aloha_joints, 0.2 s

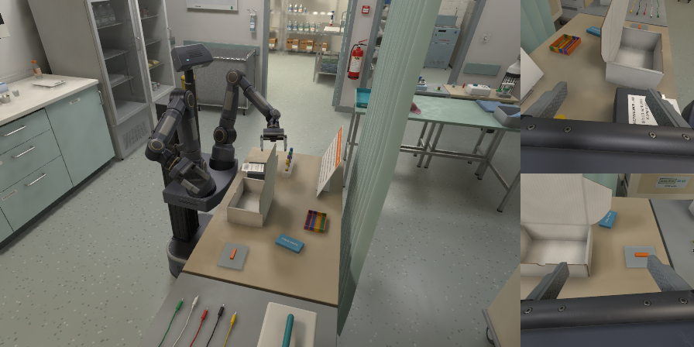R joints 73 -28 -13 117 52 76 68, 235 -447 1049, 85 3 -53, 11 -99 12, 110. L joints -14 6 -9 120 62 48 66, 407 34 994, 27 -87 -42, -96 -29 -3, 110. Torso joints 384. Base. Camera 747 -1361 1771, -24 80 -55, 95 30 3
[-0.238, 0.105, -0.151, 2.099, 1.076, 0.837, 1.153, 1.00, 1.266, -0.497, -0.222, 2.034, 0.911, 1.333, 1.187, 1.00, 0.384, 0.000, 0.000, 0.000]

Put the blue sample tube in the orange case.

[-0.238, 0.105, -0.151, 2.101, 1.077, 0.837, 1.152, 0.64, 1.266, -0.497, -0.223, 2.035, 0.910, 1.334, 1.185, 1.00, 0.384, 0.000, 0.000, 0.000]
